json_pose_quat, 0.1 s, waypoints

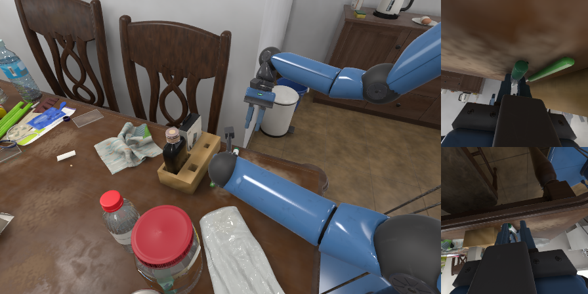R 529 -251 57, -1 58 -81, -100 -2 -1, 25. L 542 -95 20, 11 -68 -73, 99 16 0, 17. Base. Camera 431 338 558, 23 -65 -72, -93 -37 3
{"right": {"position": [0.529, -0.251, 0.057], "rotation": [0.216, -0.681, 0.665, 0.217], "gripper": 0.025}, "left": {"position": [0.542, -0.095, 0.020], "rotation": [0.281, 0.603, 0.707, -0.238], "gripper": 0.017}, "base": [0.000, 0.000, 0.000]}

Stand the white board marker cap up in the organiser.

{"right": {"rotation": [0.216, -0.685, 0.662, 0.214]}, "left": {"position": [0.545, -0.092, 0.047], "rotation": [0.278, 0.604, 0.709, -0.236], "gripper": 0.000}}
